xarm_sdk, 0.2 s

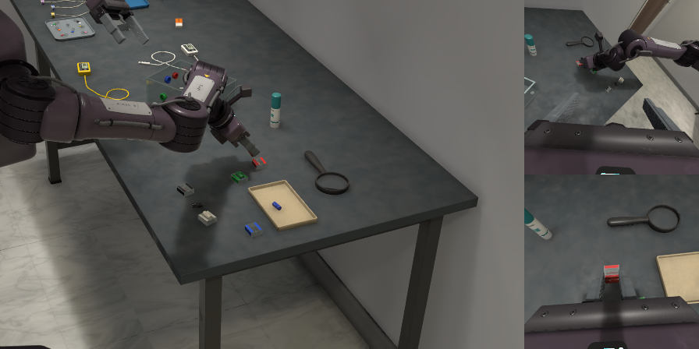R 688 -63 57, 62 -14 -77, -21 -98 0, 23. L 485 159 308, 20 -78 -60, -77 -50 39, 110. Camera -399 -1550 1172, 51 67 -54, 81 -58 4
right.set_servo_cartesian([687.5, -63.0, 57.2, 180.0, -39.3, -12.4])
right.set_gripper_position(179)
left.set_servo_cartesian([484.6, 158.5, 308.4, 146.9, -44.6, -32.5])
left.set_gripper_position(850)

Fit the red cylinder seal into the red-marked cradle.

right.set_servo_cartesian([702.2, -65.5, 46.2, 179.9, -39.8, -12.3])
right.set_gripper_position(141)
left.set_servo_cartesian([484.4, 158.2, 308.6, 147.0, -44.6, -32.6])
